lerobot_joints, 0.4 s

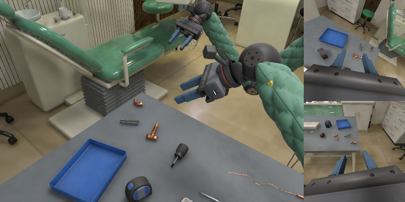R joints 11 27 31 125 70 -92 142, 651 -485 181, 74 50 -45, 63 -74 21, 50. L joints 70 33 -62 120 43 -74 -132, 773 -41 256, 68 -45 -58, -53 -85 4, 50. Torso joints 615. Camera 968 490 663, -16 -77 -61, -98 22 -2
{"right_j1.pos": 11.3, "right_j2.pos": 26.6, "right_j3.pos": 31.4, "right_j4.pos": 125.1, "right_j5.pos": 69.7, "right_j6.pos": -91.6, "right_j7.pos": 141.8, "right_grip.pos": 45, "left_j1.pos": 69.6, "left_j2.pos": 32.8, "left_j3.pos": -62.2, "left_j4.pos": 120.1, "left_j5.pos": 43.1, "left_j6.pos": -73.6, "left_j7.pos": -131.6, "left_grip.pos": 45, "t1.pos": 615.1}

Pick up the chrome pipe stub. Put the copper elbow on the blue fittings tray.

{"right_j1.pos": 19.2, "right_j2.pos": 31.5, "right_j3.pos": 18.2, "right_j4.pos": 114.2, "right_j5.pos": 71.3, "right_j6.pos": -97.6, "right_j7.pos": 135.8, "right_grip.pos": 45, "left_j1.pos": 71.8, "left_j2.pos": 22.6, "left_j3.pos": -66.8, "left_j4.pos": 106.7, "left_j5.pos": 48.2, "left_j6.pos": -80.8, "left_j7.pos": -131.7, "left_grip.pos": 45, "t1.pos": 615.4}
